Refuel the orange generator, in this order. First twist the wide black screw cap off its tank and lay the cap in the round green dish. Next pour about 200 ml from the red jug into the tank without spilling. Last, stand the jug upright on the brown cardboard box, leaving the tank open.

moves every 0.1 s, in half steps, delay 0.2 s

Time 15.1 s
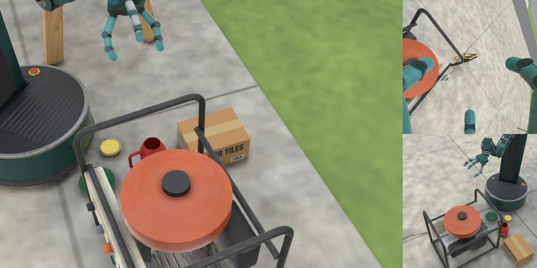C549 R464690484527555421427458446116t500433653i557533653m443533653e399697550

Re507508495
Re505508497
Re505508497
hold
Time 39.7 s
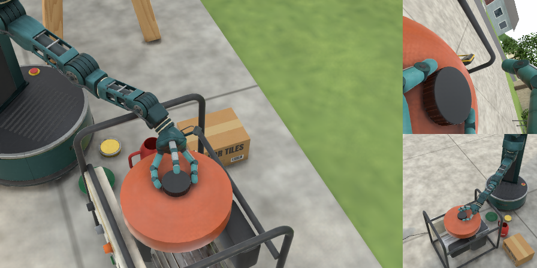C549 R485793462516524404417451474105t500439652i552530653m447530653e407771551

hold
R500500500t500505500i495497500m505497500
Rt500510500i491495500m510494500
R500500500500498500500t500511500i490494500m510494500
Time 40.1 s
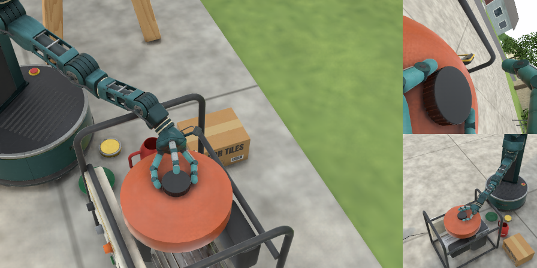C549 R485793462516524404417451474105t500439652i552530653m447530653e408771551

Rt500498500i499500500m501500500
Rt500509500i486492498m517490498
R500498500500496500500t500524497i471483492m534481492
R498500499500488500500t500536492i459476484m545474484
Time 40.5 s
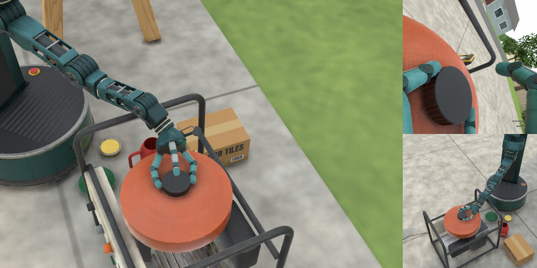C549 R485793462517524404417451473094t500443652i545526653m451528653e407771551

R498498499500478500500i470483487
R498498499500470500500t500538490i483490492m546473482
R497498497500466500500t500532493i503502504m540477487
R497498497500464500500t500525496i514508509m533481492
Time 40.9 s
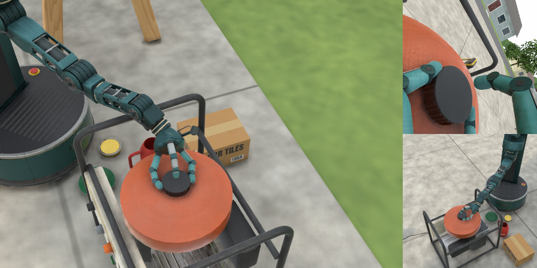C549 R485794462528524407421451464061t500446652i507504640m453527652e403780549

R497498497500464500500t500519498i520512510m526485495
R497498497498462499500t500515499i519511507m521488497
R497498497498462499500t500513499i514508504m518490498
R497498497500464500500t500515498i505503501m521488497
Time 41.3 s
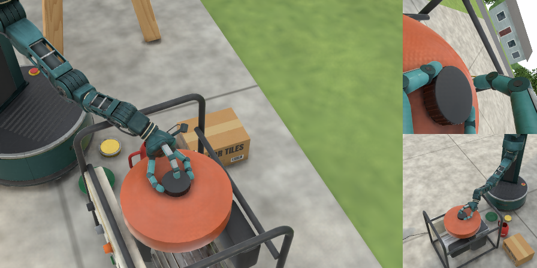C549 R486793462548525416431451446069t500446652i516509647m453527652e398783545

R497498497500466500500t500521497i494496497m528484494
R498498496500468500500t500527495i485492494m535480491
R498498496500472500500t500528495i486492494m536479490
R497498497500484500500i492495497m535480491
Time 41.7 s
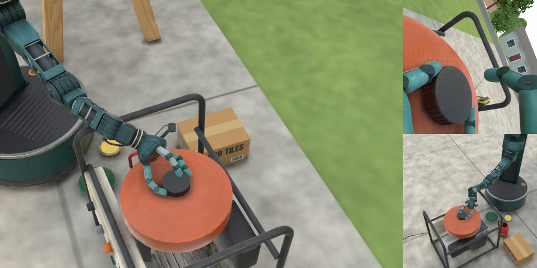C549 R486793462569524432448451430077t500445652i527516650m453527652e393779538

Rt500525496i501500501m532482492
Rt500522497i506504504m529484494
Rt500520498i509505504m526485495
R498498499t500514499i505503502m519489498
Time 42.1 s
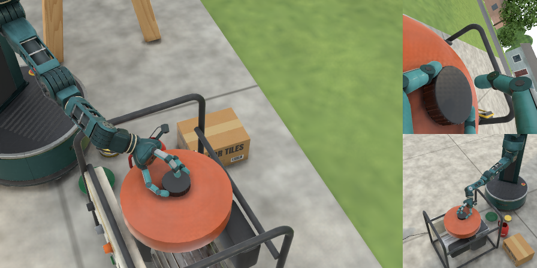C549 R486793462577524441457451424067t500446652i515508645m453527652e392769534

Rt500505500i498499499m506496500
R500498500500504500500t500500499i495497497m499500500
R500500500500512500500t500499500
R502500501500522500500t500499500i499499499m499501500
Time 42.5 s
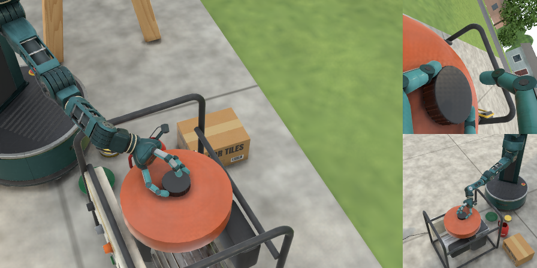C549 R486793462577524441457451424073t500445652i521512648m452527653e392769534

R502502501500530500500t500499500i501501500m498501500
R503502503500534500500t500496500i508504502m495503500
R503502503500536500500t500490500i521512505m491505500
R503500503500538500500i526515506m494504500
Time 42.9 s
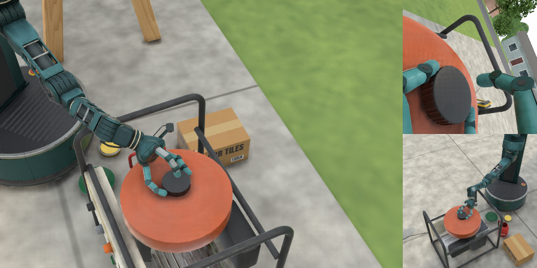C549 R485793462565524428444452433075t500441652i518510646m451529653e394781540

R503500503500538500500t500496500i527515504m498501500
R503500503500538500500t500502501i518510502m502499500
R503500503500538500500t500505500i510506500m503498499
R503500503500536500500t500505500i505503500m503498500
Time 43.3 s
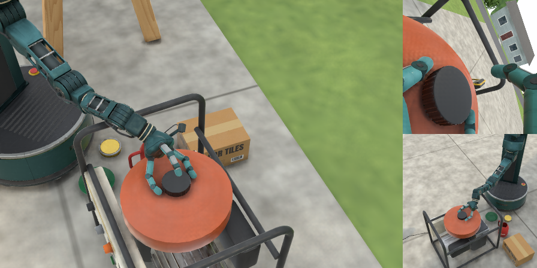C549 R485793462543524413428452451106t500433652i545526652m444532653e400782547

R503500503500532500500t500504500
R503498503500526500500
R502498501500514500500
hold
